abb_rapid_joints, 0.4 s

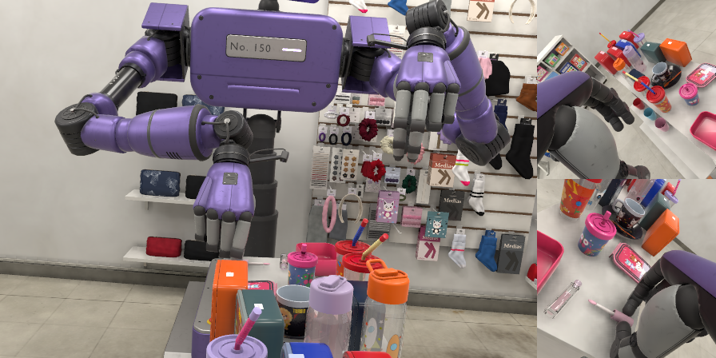R joints 63 21 -75 101 24 -86 73, 776 -39 3, 0 1 -100, 100 1 0, 1, tips 29 61 195, 31 100 197, 11 76 116, -17 71 103, -37 71 94. L joints 57 40 -27 119 50 -104 32, 746 335 306, 0 0 -100, -98 21 0, 87, tips 26 -25 218, 41 -138 220, 11 -139 220, -17 -71 116, -37 -68 104. Torso joints 355. Camera 1954 3 455, -98 2 -20, 1 100 7
T_ROB_R: MoveAbsJ [62.9,21.0,-74.9,101.1,24.1,-85.7,72.7], vmax, fine, tool0;
T_ROB_R: g_MoveTo 0.7;
T_ROB_R: Set_thumb [29.4,61.2,195.3];
T_ROB_R: Set_index [30.9,100.5,197.4];
T_ROB_R: Set_middle [11.4,75.7,115.8];
T_ROB_R: Set_ring [-17.1,71.1,103.4];
T_ROB_R: Set_little [-37.3,71.0,93.6];
T_ROB_L: MoveAbsJ [57.4,39.9,-26.8,119.3,50.3,-103.5,32.0], vmax, fine, tool0;
T_ROB_L: g_MoveTo 86.9;
T_ROB_L: Set_thumb [26.3,-25.3,217.6];
T_ROB_L: Set_index [41.4,-137.9,219.5];
T_ROB_L: Set_middle [10.7,-138.8,219.5];
T_ROB_L: Set_ring [-17.0,-70.5,115.8];
T_ROB_L: Set_little [-37.5,-68.4,104.2];
Set_torso [354.6];

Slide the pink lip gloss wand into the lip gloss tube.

T_ROB_R: MoveAbsJ [63.2,21.0,-74.6,101.4,24.6,-86.4,72.5], vmax, fine, tool0;
T_ROB_R: g_MoveTo 0.0;
T_ROB_R: Set_thumb [29.7,63.7,194.5];
T_ROB_R: Set_index [31.3,97.9,196.5];
T_ROB_R: Set_middle [11.4,78.2,112.7];
T_ROB_R: Set_ring [-17.5,74.4,99.6];
T_ROB_R: Set_little [-37.0,71.8,91.3];
T_ROB_L: g_MoveTo 87.0;
T_ROB_L: Set_thumb [26.5,-24.9,217.6];
T_ROB_L: Set_index [41.3,-138.1,219.5];
T_ROB_L: Set_middle [10.7,-138.9,219.7];
T_ROB_L: Set_ring [-17.0,-70.6,116.1];
T_ROB_L: Set_little [-37.1,-68.8,104.3];
